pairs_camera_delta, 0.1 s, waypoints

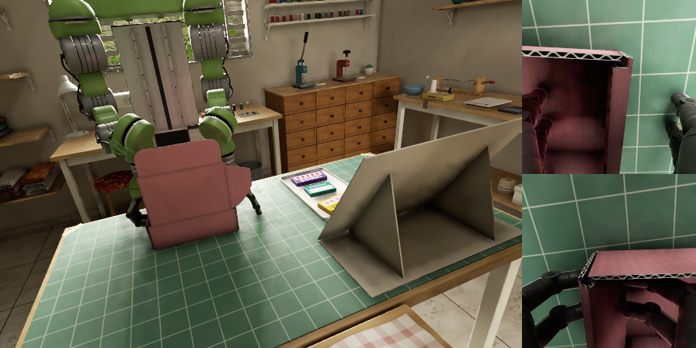R -280 130 816, 9 91 41, 96 -19 19, 32, tips 18 -28 131, 18 20 131, -18 20 131, -18 -28 131. L -83 111 834, 9 91 40, 95 -20 23, 126, tips 18 74 147, 18 -75 146, -18 -74 147, -18 74 146. Base. Camera 453, -9 -91 -41

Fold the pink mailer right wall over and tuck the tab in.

R: position x=-2 y=+2 z=-1 rotation rx=-0.1 ry=+0.2 rz=-0.3 grip=-9 thumb thumb_x=+0 thumb_y=+5 thumb_z=-2 index index_x=+0 index_y=-4 index_z=-3 middle middle_x=+0 middle_y=-4 middle_z=-3 ring ring_x=+0 ring_y=+7 ring_z=-2 | L: position x=+4 y=+12 z=+12 rotation rx=+2.1 ry=+1.8 rz=-3.5 grip=-9 thumb thumb_x=+0 thumb_y=+0 thumb_z=+0 index index_x=+0 index_y=+29 index_z=+7 middle middle_x=+0 middle_y=+7 middle_z=+3 ring ring_x=+0 ring_y=+0 ring_z=+0 | base forward=+0 left=+0 turn_left=+0.0
